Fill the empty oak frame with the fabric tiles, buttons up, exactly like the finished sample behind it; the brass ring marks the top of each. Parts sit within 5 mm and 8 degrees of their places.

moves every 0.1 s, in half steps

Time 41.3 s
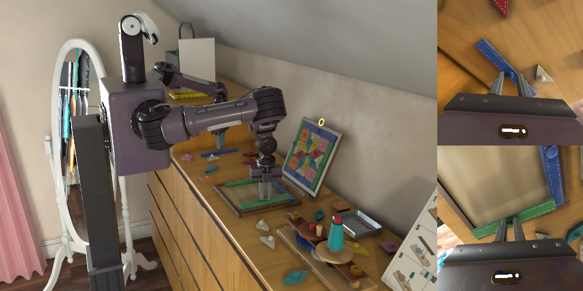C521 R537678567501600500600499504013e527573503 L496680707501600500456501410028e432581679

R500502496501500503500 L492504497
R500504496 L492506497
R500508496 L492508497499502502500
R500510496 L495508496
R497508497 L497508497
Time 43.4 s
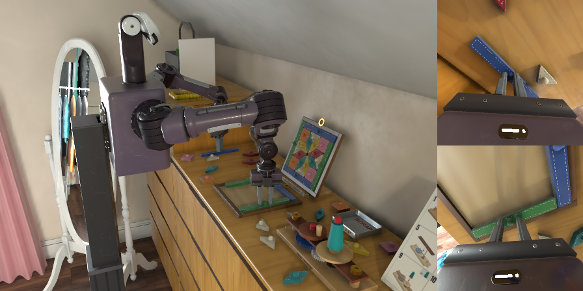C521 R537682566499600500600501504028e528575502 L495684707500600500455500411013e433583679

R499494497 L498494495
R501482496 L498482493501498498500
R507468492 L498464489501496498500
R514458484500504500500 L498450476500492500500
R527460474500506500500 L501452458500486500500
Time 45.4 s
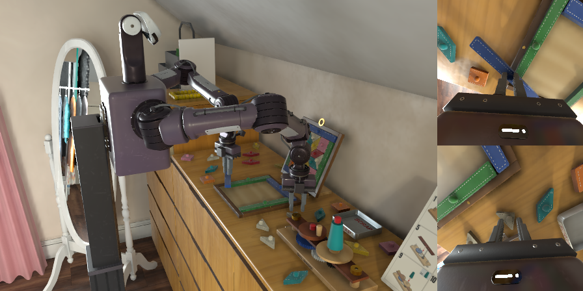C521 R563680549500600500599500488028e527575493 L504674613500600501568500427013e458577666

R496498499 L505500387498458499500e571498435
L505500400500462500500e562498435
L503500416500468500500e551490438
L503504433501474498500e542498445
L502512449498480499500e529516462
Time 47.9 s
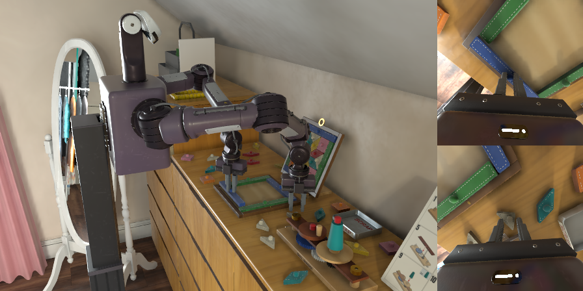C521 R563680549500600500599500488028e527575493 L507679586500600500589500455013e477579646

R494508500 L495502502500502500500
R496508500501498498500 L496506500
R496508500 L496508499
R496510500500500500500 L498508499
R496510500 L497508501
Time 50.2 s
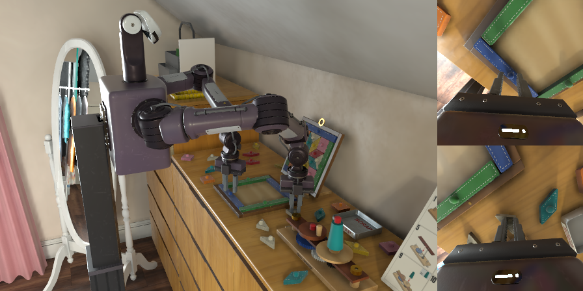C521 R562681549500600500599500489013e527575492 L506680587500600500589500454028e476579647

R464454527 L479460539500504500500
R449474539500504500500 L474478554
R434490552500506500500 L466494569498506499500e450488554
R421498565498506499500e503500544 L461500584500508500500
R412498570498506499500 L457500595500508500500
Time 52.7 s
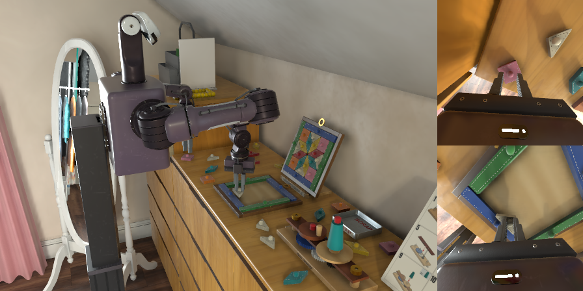C521 R515678586500600500597500477013e526578519 L456680692500600500569500428028e387590677

L497502497
L497498497500502500500
hold
hold
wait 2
R500498496
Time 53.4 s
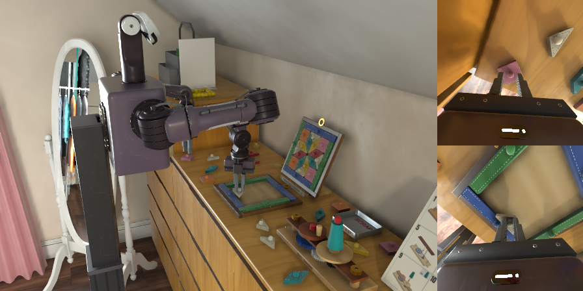C521 R515678586500600500597500477013e526578519 L456680692500600500568500427028e387590677

R500498494 L500498494
R500500494
hold
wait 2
L498498495
R499500497 L496502494500498500500
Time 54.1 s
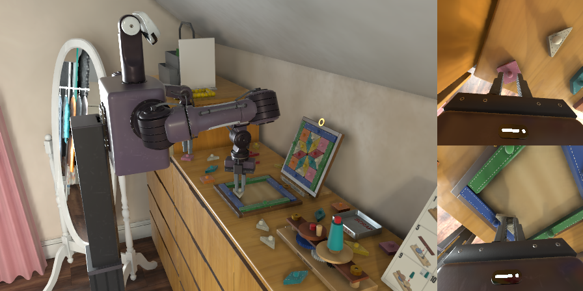C521 R515678586500600500597500477013e526578519 L456680692500600500568500427028e387590677

R499504497 L496506494
R497508497 L498508495
R497508497 L497508497
R497508497 L497508497
R495508496 L499508497
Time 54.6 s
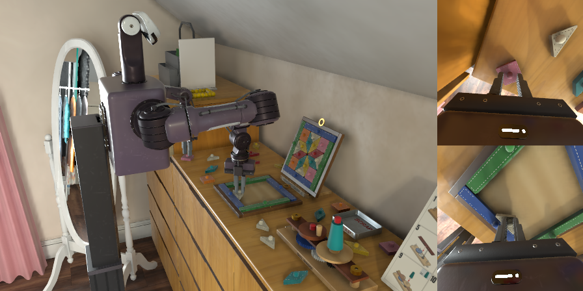C521 R515680586500600500597500477013e526579519 L456683691500600500569500428028e387590677

R493508495 L499508497
R495506496 L497506497
R497504497
hold
L499498497
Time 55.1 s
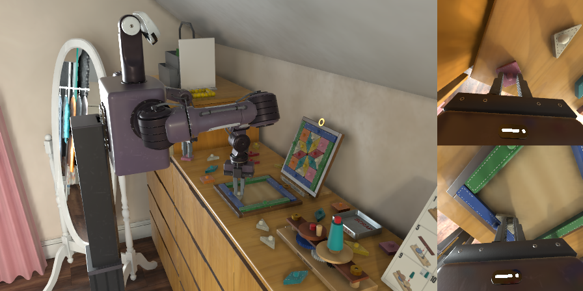C521 R514682586500600500597500477013e526580520 L456684691500600500569500428028e388590677

hold
hold
R497500497500500500510 L497498497502500501471
R497500497500500500509
hold
hold
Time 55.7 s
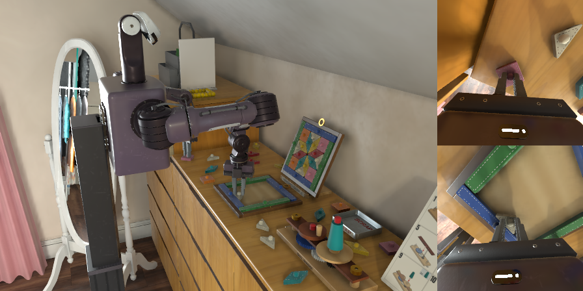C521 R514682585500600500597500477023e526580520 L456684691500600500569500428014e388590677

hold
hold
R501492496 L501492496
R502480494 L502480494
R505464491 L502466488
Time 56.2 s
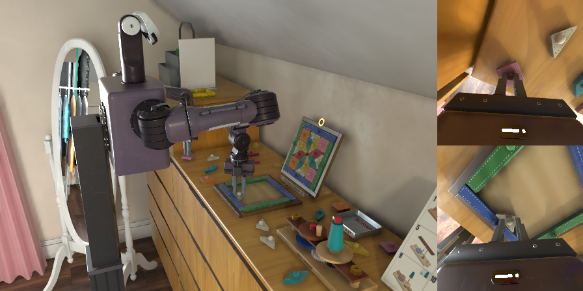C521 R515679585500600500597500477022e526579519 L456682691500600500569500428013e387590677

R515446482e499462478 L506454477500504500500
R529438472 L514452462500508500500
R544450461 L526468446500510500500
R559470449 L534488431500514500500
R574488438 L544496416500518500500
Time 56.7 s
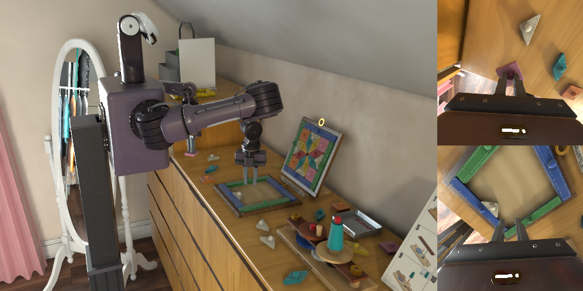C521 R527667576500600500597500477022e527571508 L463674677500600501561500421013e391588678

R585496431 L552498406500520500500
R592500425502504501500 L553500398499520502500
R592500423503508499500 L555498392498522499500
R593498421505512498500 L553498390498522499500
R594498424508518496500 L553498392500522500500
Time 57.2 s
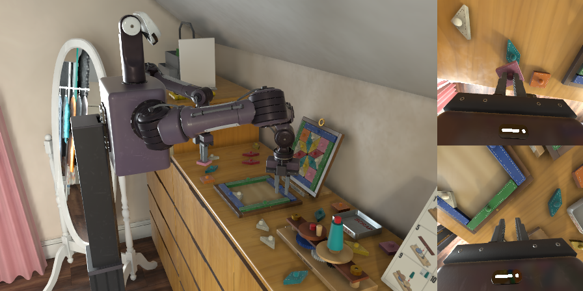C521 R554667556501600504595500470022e526571491 L479674649499600500544501410013e415582681

R594500424510526495500e492504457 L555498392500522500500
R596500425510532495500e492508459 L555500392498522499500
R598498425512538492500e493518461 L555500392498522499500
R596498425514542490500e492516465 L555498392500522500500
R596498425512542490500e493518474 L555498392500522500500e616486434
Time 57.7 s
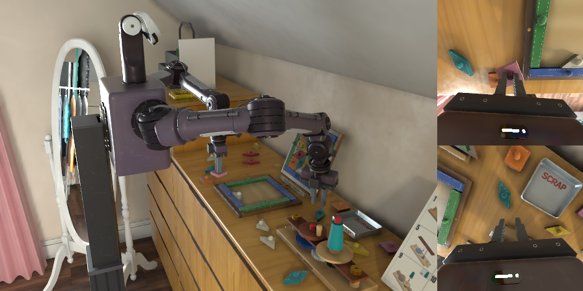C521 R582667535510599513579500439022e524574477 L496674619499600500524501403013e448579672

R596496425513542488500e497522484 L554498394499524497500e604482425
R598498425511544487500 L553498396499524497500e594492418
R596498425509544486500 L553500396500522500500e584498416
R595496428510542484500 L553500398500522500500
R591498431508540484500 L550498403498520499500
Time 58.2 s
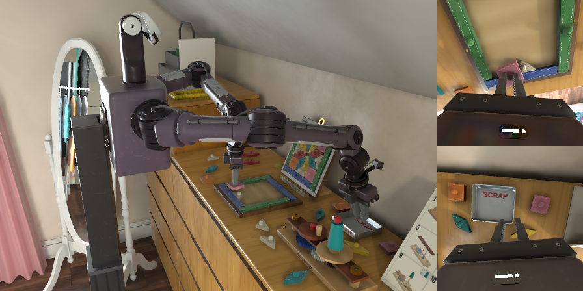C521 R610667514528595516548501412022e523579474 L512675590499600501502501400013e474577650

R581500436506536485500 L545498412498518499500
R568508448503532486500 L536502426499516497500
R552520462502526490500 L528506442499514497500
R538532473501518492500 L520510458500510500500
R523538485500512494500 L512514474500506500500
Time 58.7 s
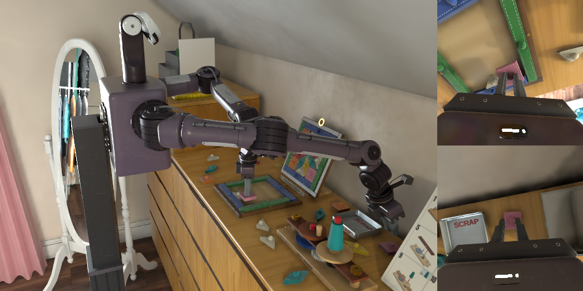C521 R627674502540591511525500403022e526587482 L522677573499600500489500401013e484579631

R509536493 L505516487
R500524500501502498500 L501512496
R495512502 L498506499
hold
hold
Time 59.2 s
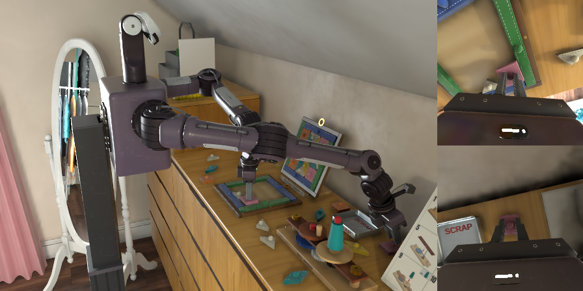C521 R629679501541591510524501403022e527593486 L523679572499600500488500401013e485581628

hold
R491498501
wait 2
R493496502
hold
L494498504
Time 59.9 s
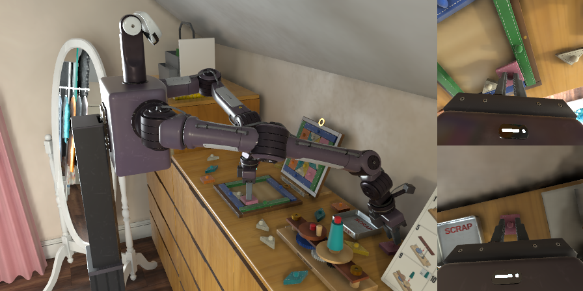C521 R629679501541591510524501403022e527593486 L523679572499600500488500401013e485581628

L493500506
hold
hold
hold
R491498501500500500506 L497498501500502500500
R489502500 L495498502501502498500
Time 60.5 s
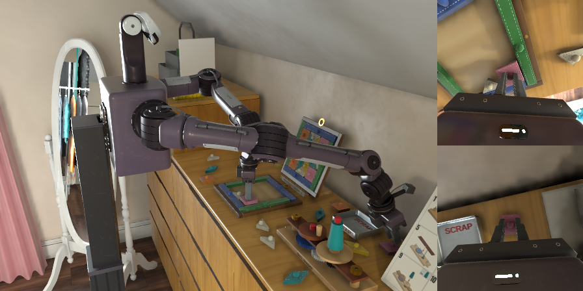C521 R628679501541591510524501403022e527593486 L522679572499600500488500401013e484581629

R487504500499500497500 L495500502499502497500
R487506500 L497504503
R491506501 L496508500
R493506502 L494508498
R493506502 L495508496
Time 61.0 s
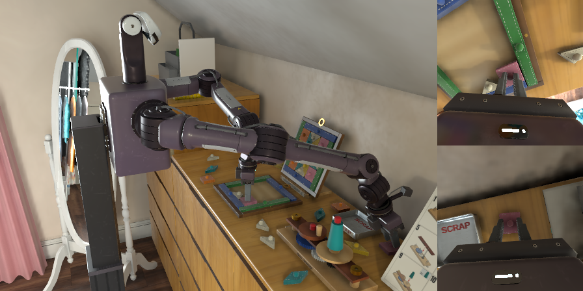C521 R627681501541590510524500403028e526593484 L522681572500600500487500401013e484582629

R493506502 L495506496
R493502502 L494504498
R493498502 L496504500
R493498502
hold
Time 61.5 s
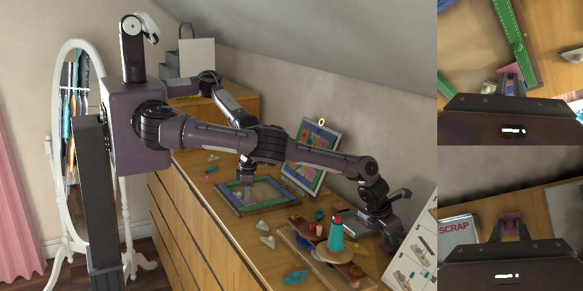C521 R627683501541590510524500403028e526594484 L522682571500600500487500401013e485583629

hold
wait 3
R490494503
R488494504
hold
R493496502
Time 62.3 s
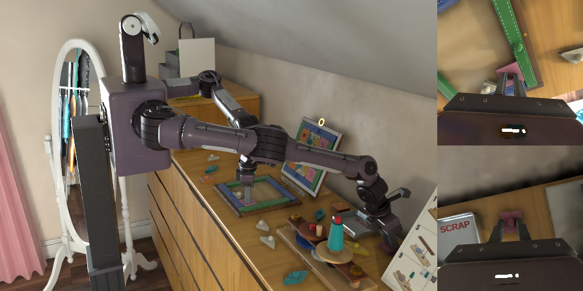C521 R627683502541590510524500403028e526594483 L522682571500600500487500401013e485583629

hold
hold
R493496502500500500472 L496500500500500500515
hold
hold
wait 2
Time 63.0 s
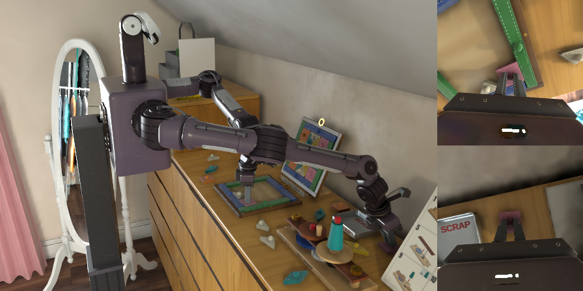C521 R627682502541590510524500403013e526594483 L522682571500600500487500401013e485583628

hold
hold
hold
hold
hold
R494494500 L497494503
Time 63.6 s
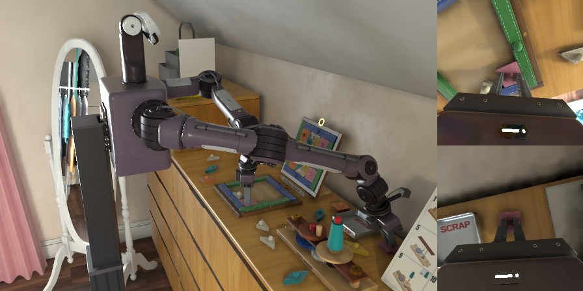C521 R627682502541590510524500403013e526594483 L521683571500600500487500401028e485583628

R494484500 L497484503
R493466502 L495470507500498500500
R489444507 L492458521500496500500
R483430513 L487456536500492500500
R471428526 L483470553500486500500
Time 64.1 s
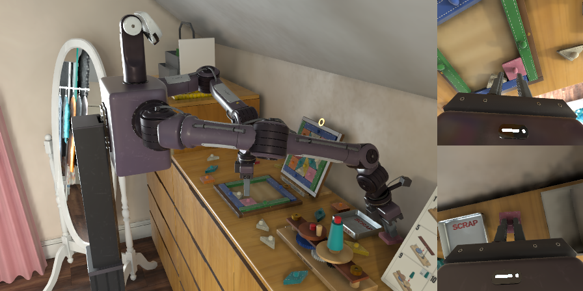C521 R626672503542590510524500403013e525587478 L520674575500600500490500400028e482578634

R463436537 L476488570500482500500e474486552
R453458551499498502500e492470486 L472496588500478500500e466492564
R443480562499496502500 L469498602500474500500e455498577
R434492576500496500500 L467500612500472500500
R425498583500496500500 L465500617500472500500
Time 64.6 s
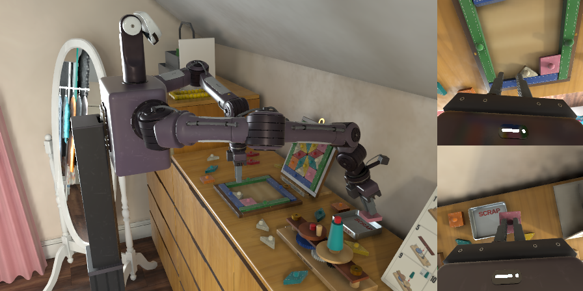C521 R612662518541591511526500403013e522579471 L513673600500600500513500401028e470576654

R420498585500496500500 L465498617502472501500
R419498587500496500500 L463498617502470501500
R420498585500496500500 L464498615500470500500
R421500586500494500500 L465498617500470500500e423500548
R421500588 L465500619500470500500e421498541
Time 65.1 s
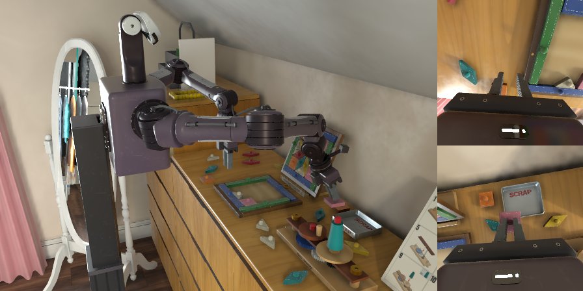C521 R590662541541590512530499405013e522579472 L503673633500600500541500409028e447576673

R421498588501496503500 L465498617500470500500
R421498588501496503500e517494551 L466498615502470501500
R420498585500496500500e518494560 L466498615502470501500
R422498584500494500500e517498564 L465498613500472500500
R423502582e515500569 L466498611500472500500
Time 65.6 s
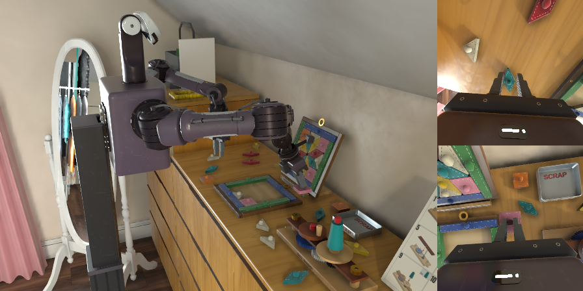C521 R570662563540590514533500406013e527577486 L495673662500600500563500422028e425578680

R431506573500496500500 L470498600502474501500
R440516563 L475502585502478501500
R454530549500498500500 L480508565502482501500
R463542536 L484514549502486501500
R475546521502498501500 L488518532500490500500
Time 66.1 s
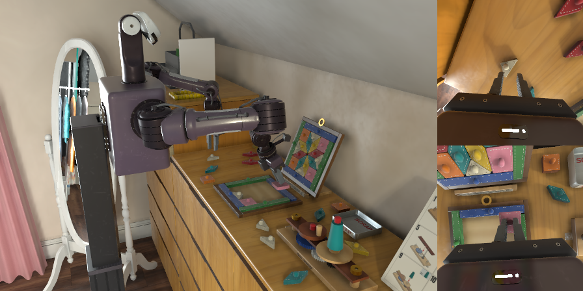C521 R553669582540591514536499407013e529581502 L487675688500600500579500438028e417581681

R486544510 L494520517
R493530502 L497516503503498499500
R496516499 L499512497
R497506497
L499498497500500500500
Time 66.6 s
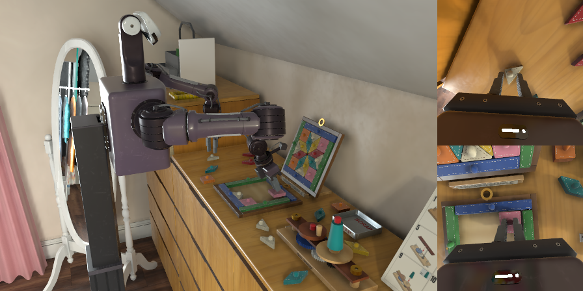C521 R551677584539591515537500407013e529585504 L486679690500600500580500440028e417582681

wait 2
L497498497
hold
R500498494
R503500492
R503500492
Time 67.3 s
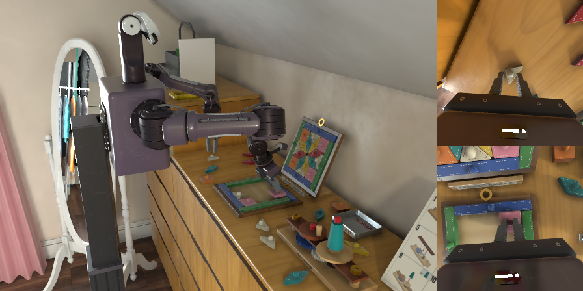C521 R552677584539591515537500407013e529585504 L486679691500600500580500440028e417582681

hold
R499498497
L499498497
hold
R497500497501498498500 L498502495
R498502495 L498506493
R498504495501498498500 L498508493
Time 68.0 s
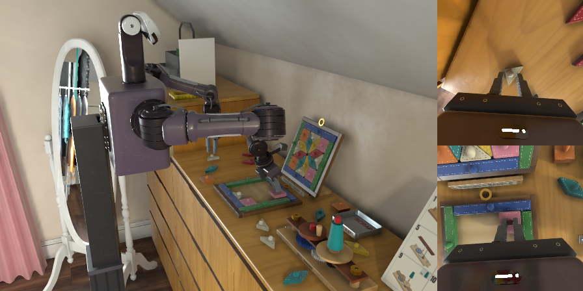C521 R552677583540590516537500407013e529585503 L486680690500600500580500440028e418583681

R497506497 L498508495
R500508496 L499508497
R501508496 L499508497
R504506495 L497508497
R504506495 L497508497
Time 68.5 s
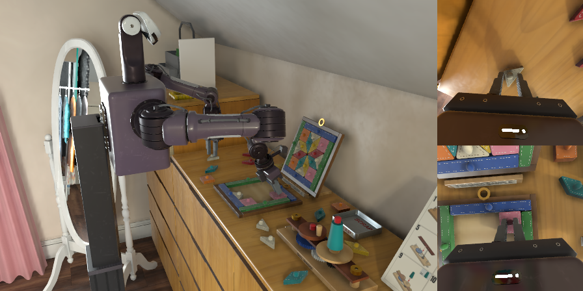C521 R552679583540590516538500408013e529586503 L486683690500600500580500440028e418583681

R502506494 L499508497
L499504497
R501502496
L499498497
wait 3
L500498496
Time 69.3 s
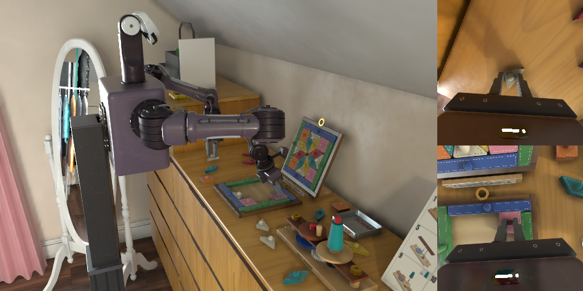C521 R553680583540590516538500407013e529587503 L486685690500600500580500440028e419584681

L500498494
L503498492
hold
hold
R499498497
hold
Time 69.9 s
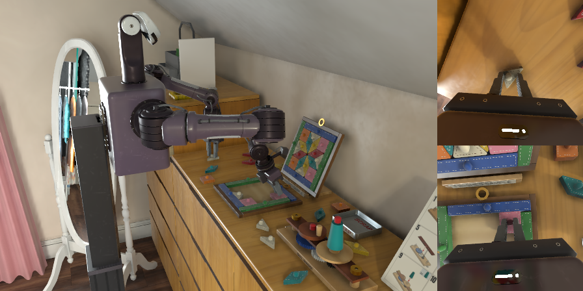C521 R553680583540590516538500407013e529587503 L486685689500600500580500440028e419584681

hold
L497496497
hold
R499498497500500500515 L499498497500500500471
L499498497
hold
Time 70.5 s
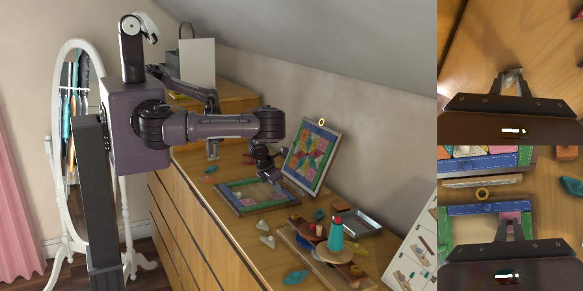C521 R553680583540590516538500407013e529587503 L486685689500600500580500440028e419584681

hold
hold
hold
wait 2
R500494496 L500492496
R500482494 L500480496500498500500
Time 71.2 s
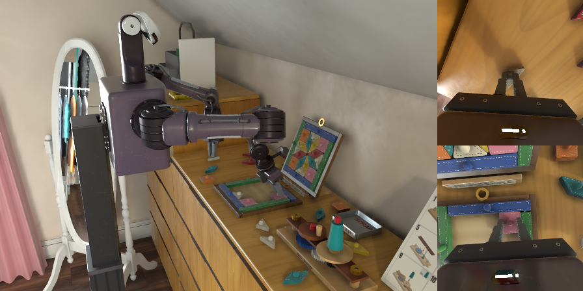C521 R553680583540590516538500407028e529587503 L486684689500600500580500440013e419584681

R504470489 L502464488500496500500
R513462477 L509450476500490500500
R523464461 L520452463500484500500
R534480453 L530470447500478500500
R550494446500498500500 L540488432500470500500
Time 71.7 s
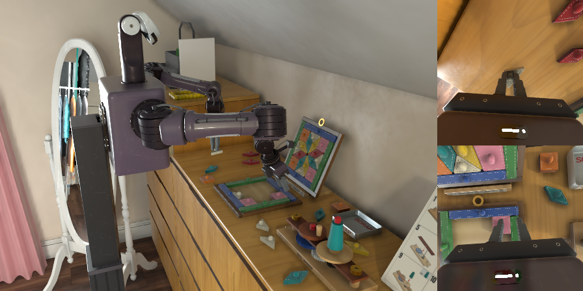C521 R558672576540590516538500407028e528583495 L491674682500600500587500451013e421581681

R563500440 L551498419499464502500
R575500442 L559500409500458500500e577492482
R584500450e495498479 L562498401500454500500
R589498460e500498500 L561496399500452500500e592490466
R594496477500498500500e505502521 L561498397500452500500e589496460
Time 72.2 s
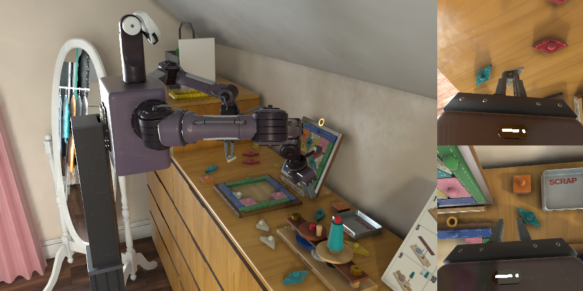C521 R578672563540590516539500408028e527582486 L506674660500600500599500485013e441579676

R591500489e509508540 L561498397500452500500e591494450
R587498502 L563498398498452499500e592492440
R574502508 L563498399501452498500e585502437
R557508513 L561498399501452498500e581504430
R543514511500500500500 L561498399498452499500e578502420
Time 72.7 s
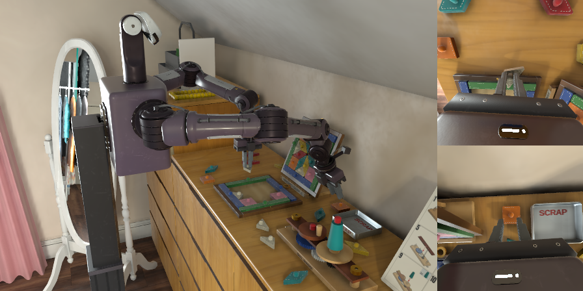C521 R604674563539591517540500408028e529585499 L527674629500600500594500535013e465578660

R525520507 L563496399498452499500e576512411
R513520505 L557498404500456500500e565510409
R502516501 L549500414501460498500e555504407
R496508499 L543500429501466498500
L533504444501472498500
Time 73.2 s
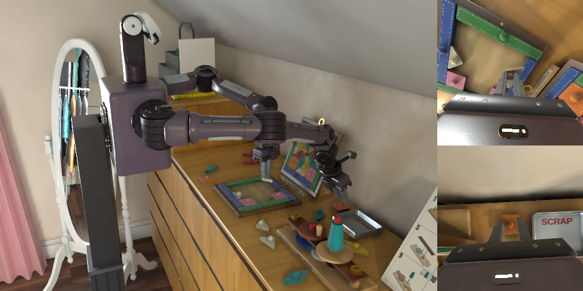C521 R608678565539591517540500408028e529589505 L542674606500600500574500567013e481580637

L521512461498480499500
L513514477498488499500
L506514489500494500500
L501510496
L496506500
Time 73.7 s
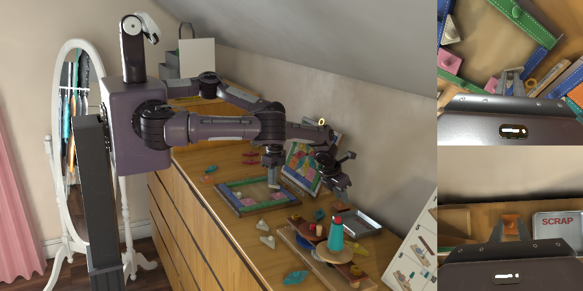C521 R608679565539591517540500408028e529589505 L548678598499600500564501577013e485584629

hold
L495500502
hold
hold
L496498500
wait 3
R493498502 L492498504
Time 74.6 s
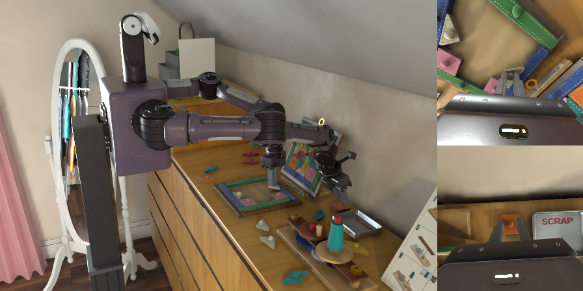C521 R608679565539591517540500408028e529589505 L548678598499600500564501577013e485584629

R492498504 L492498505
hold
hold
hold
hold
L496500500
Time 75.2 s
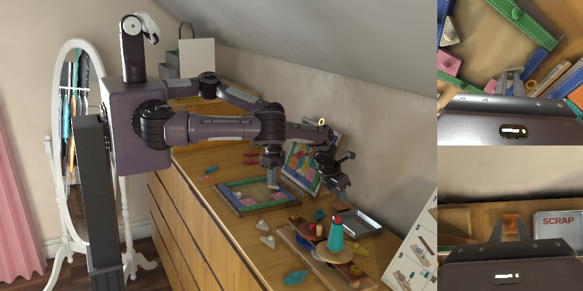C521 R608679565539591517540500408028e529589505 L547678598499600500564500577013e484584630

R494502498500498500500 L496504500499498497500
R492506497 L496506500
R492508497 L495504502
R494508498 L495504502
R496508499 L496506500
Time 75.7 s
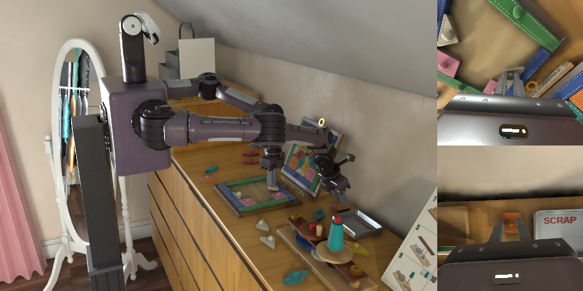C521 R607681564538591517540500409028e529590504 L547680598500600499564500577013e484585631

R496506500 L497506501
R496506500 L499506502
R496504500 L499506504
L499506504
R496498500 L499506502
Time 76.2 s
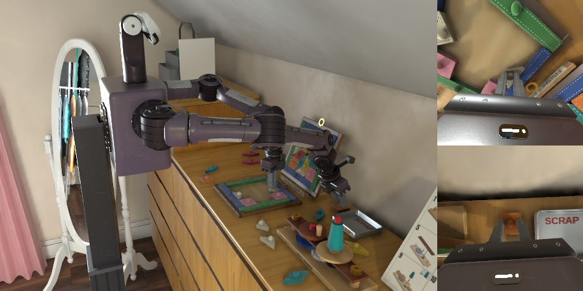C521 R607683565538591517540500409028e529591505 L548682599500600499564500577013e484587630

L497504501
hold
hold
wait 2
R496498500501500498472 L497500501500500500515
hold
